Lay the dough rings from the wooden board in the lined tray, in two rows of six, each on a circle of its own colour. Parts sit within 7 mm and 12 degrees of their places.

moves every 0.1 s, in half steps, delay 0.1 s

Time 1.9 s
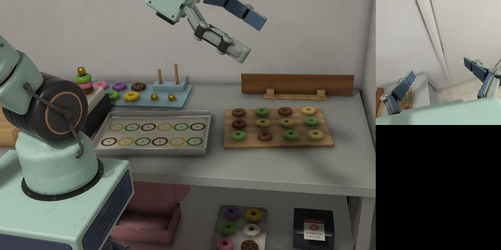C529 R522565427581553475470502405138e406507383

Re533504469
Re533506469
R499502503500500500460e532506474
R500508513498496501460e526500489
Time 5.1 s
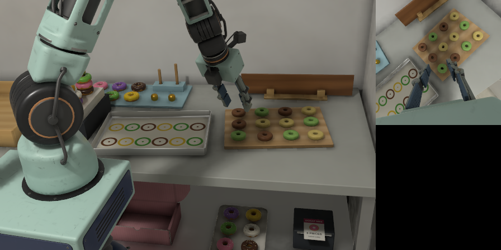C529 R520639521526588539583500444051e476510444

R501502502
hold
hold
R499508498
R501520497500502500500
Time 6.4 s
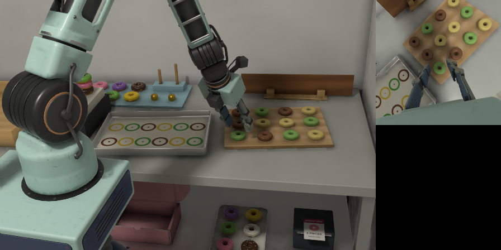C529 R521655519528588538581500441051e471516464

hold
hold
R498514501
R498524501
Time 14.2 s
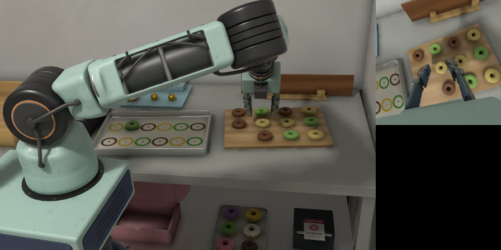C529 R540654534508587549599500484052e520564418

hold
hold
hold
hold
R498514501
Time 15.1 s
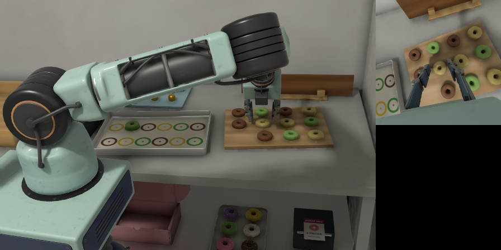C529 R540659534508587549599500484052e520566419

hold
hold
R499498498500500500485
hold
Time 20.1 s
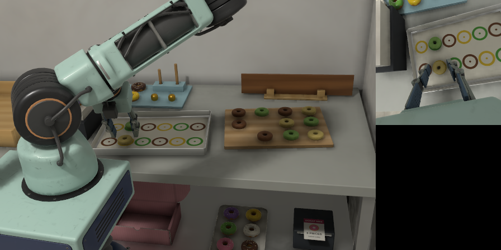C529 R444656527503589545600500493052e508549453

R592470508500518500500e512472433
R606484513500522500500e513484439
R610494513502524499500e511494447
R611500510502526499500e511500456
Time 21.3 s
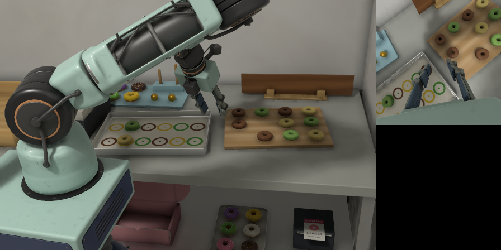C529 R511650534526588539583500444052e514549431

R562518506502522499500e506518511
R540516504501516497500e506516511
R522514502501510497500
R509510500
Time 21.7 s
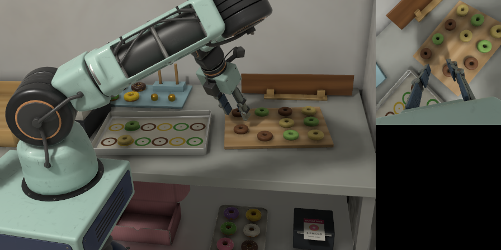C529 R522654535532588536575500433052e515552433

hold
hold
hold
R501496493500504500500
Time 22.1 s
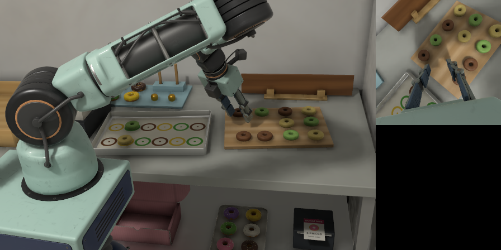C529 R523655535533587536574500432052e515553433

R501494479500510500500
R501496459498518501500
R504498444498524501500e498486474
R505500441499524503500e499490471
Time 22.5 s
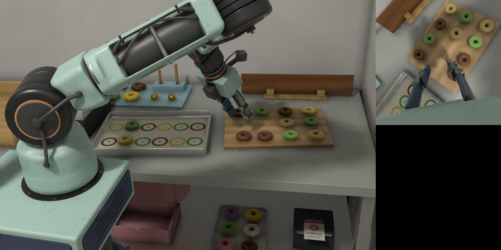C529 R524654527537588531565500424052e515550430

R504502446499524503500e497490477
R500502462498518501500e498494488
R501502477498510501500
R502502490498506501500
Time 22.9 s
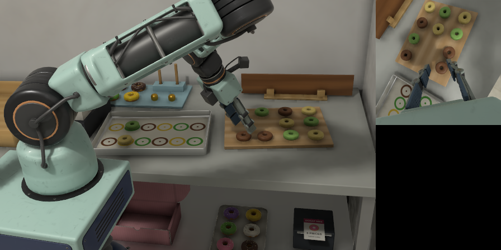C529 R524654518539588526554501416052e514549425

hold
hold
hold
R501514502
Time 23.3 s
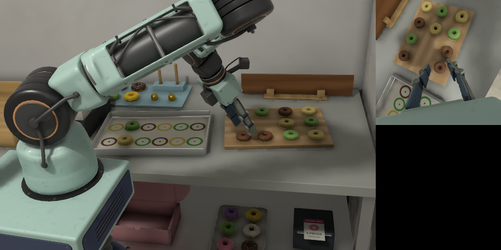C529 R524655518540588525553500415052e514549426

R503526501
R503528501
R500522500
R500512500
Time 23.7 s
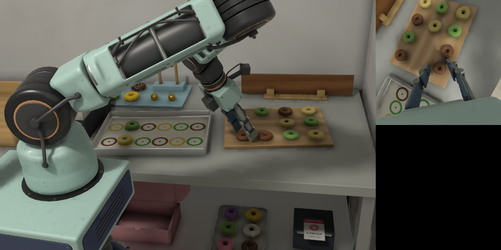C529 R525660518540588525553500415052e515552428

R500504500
hold
R500500500500498500485
hold
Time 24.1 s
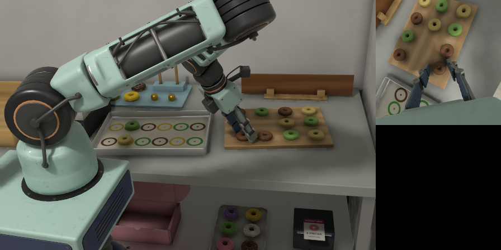C529 R525660518539588525554500416051e516552428

R500500500500500500500
hold
hold
hold
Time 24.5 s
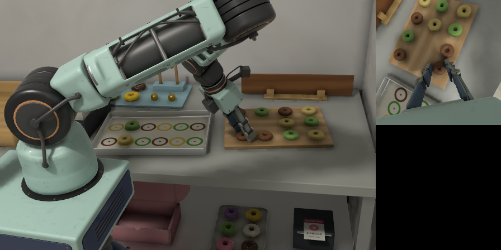C529 R525660518539588525554500416039e515552428

hold
hold
R500488500
R496472502e495486494
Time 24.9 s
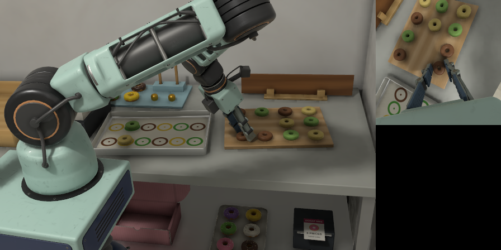C529 R525659518539588525554500416038e515551428

R476458510e490478503
R454454520e485472519
R426466532e484478542
R403480539e484490565
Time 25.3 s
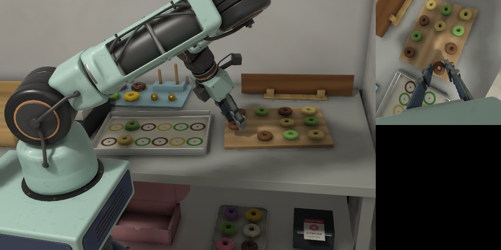C529 R515651522539588525554500416038e513546431

R394492544e484498578
R396498543e481504584
R394502544e475508587
R397502545e472510585
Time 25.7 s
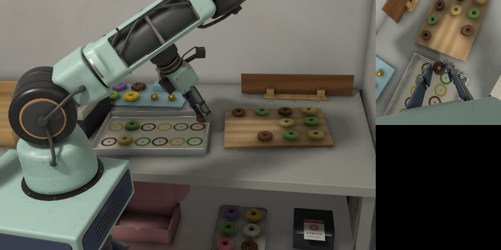C529 R492650531540588525554500416038e508547449

R397500545e465512588
R396502543e459516589
R401508540e456520584
R409514538e455522578
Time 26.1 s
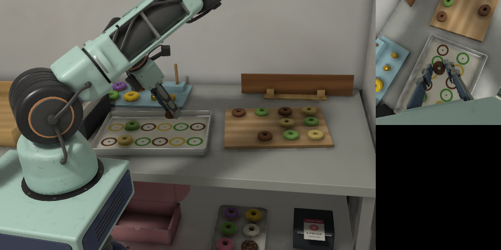C529 R470651541540588525554500416038e500550468

R424520533e458524567
R439524525e467526553
R463522515
R480518508
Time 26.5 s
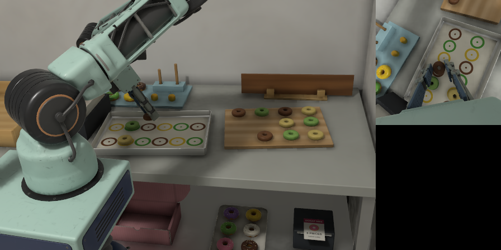C529 R457655546540588525554500416038e492555480

R492512502
hold
R500500500
hold
hold
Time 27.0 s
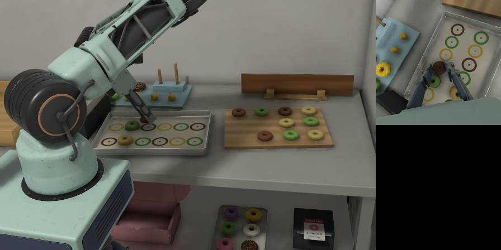C529 R455657547539588526554500416038e491556481

hold
R501512502
R503526501
R501528502
R500522500500500500514
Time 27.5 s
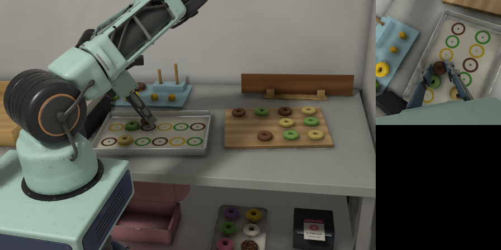C529 R456660547539588526554500416038e491558482

R500512500
hold
R500500500
hold
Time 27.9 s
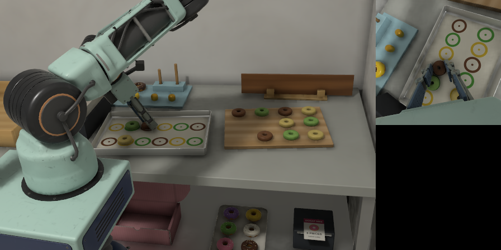C529 R456662547540588526554500416038e491559483

hold
hold
hold
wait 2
R500488500e503500496
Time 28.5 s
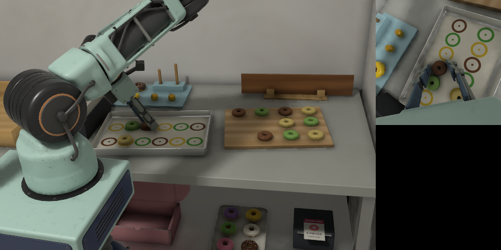C529 R456662547539588526554500416052e491559483

R502474499e504490491
R517456498e510476479
R536446495
R564456489
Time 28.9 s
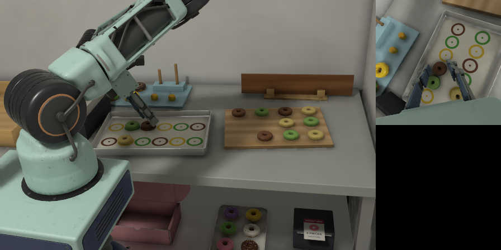C529 R458655547540588526554500416052e494554478

R588468488e542474433
R601484486500498500500e546486429
R604494484e543492430
R604498484501496497500e537494433
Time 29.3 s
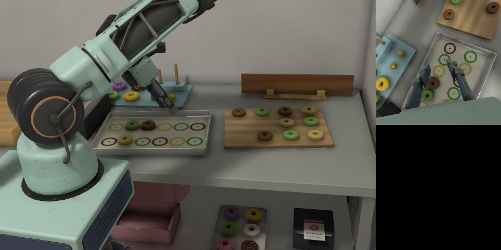C529 R477649544539588526555500416052e503549463

R605500486e534496435
R605500486502496499500e529498435
R604500484502496499500e526500437
R604500484501496497500e523504441
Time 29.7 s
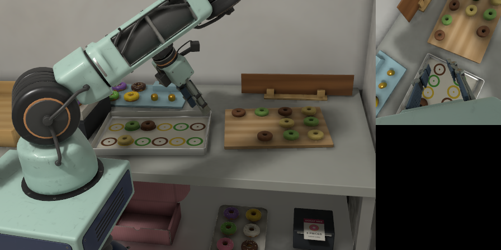C529 R500649541539588527557500418052e509549449

R604500484501496497500e521506444
R603500485502496499500e519508450
R604498484502496499500e516510453
R604500484501496497500e515512459
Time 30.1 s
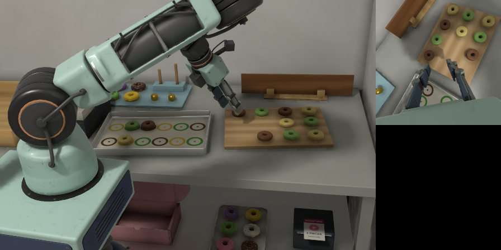C529 R523649537539588529560500420052e514551437

R603504485e513516464
R599506487502498499500e512520471
R592510486502498499500e512524476
R575516488e511524483
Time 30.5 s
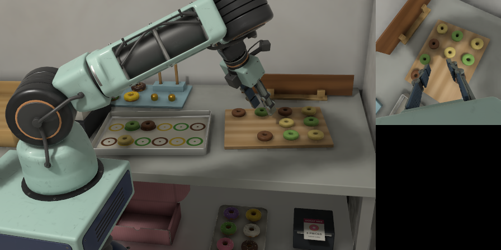C529 R545650534538587530561500421052e516555431

R556520491501498497500e509522491
R537518494
R521516498
R509508500
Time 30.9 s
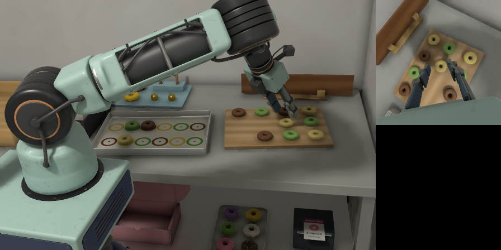C529 R556654533539587531562500422052e518559430

hold
hold
hold
R500514500
R501524502
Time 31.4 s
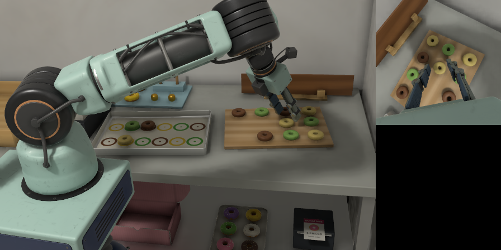C529 R557655533539587531562500422052e518560430

R501526502
R501520502
R500512500
hold
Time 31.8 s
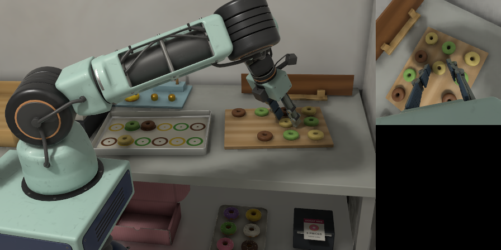C529 R557660533539587531562500422052e519562432

hold
R500500500500500500485
hold
hold
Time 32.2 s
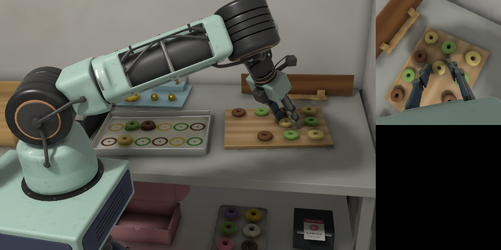C529 R557660533539587531562500422049e519562432

hold
hold
hold
hold
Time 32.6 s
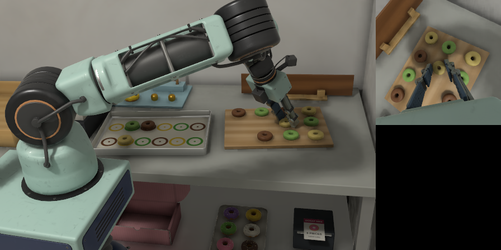C529 R557660533539587531562500422038e519562432

hold
hold
hold
R499488498e501500493
R497474499
